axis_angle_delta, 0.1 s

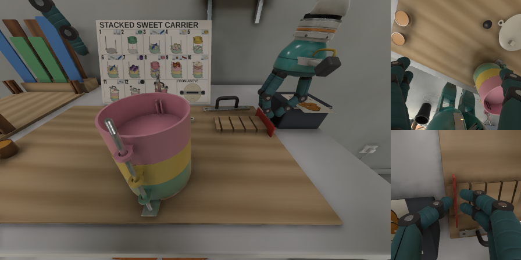R 488 -202 73, 0 8 -100, 0 100 8, 10, tips 0 -14 146, 12 14 147, -12 13 147. L 404 248 217, 0 0 -100, 43 -90 0, 126, tips 0 75 145, 12 -74 146, -12 -74 147. Base. Head 0 37. Camera 195 0 233, 80 0 -60, 0 -100 0

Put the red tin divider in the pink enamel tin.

right position: 0.0 0.0 -1.9; rotation: 0.11 0.93 -0.35 0.2; gripper: 1.0; thumb: 0.0 0.0 0.0; index: 0.0 -0.1 0.0; middle: 0.0 -0.1 0.0
left position: 0.0 0.0 0.0; gripper: 12.6; thumb: 0.0 0.0 0.0; index: 0.0 0.0 0.0; middle: 0.0 0.0 0.0
base: 0.0 0.0 0.0
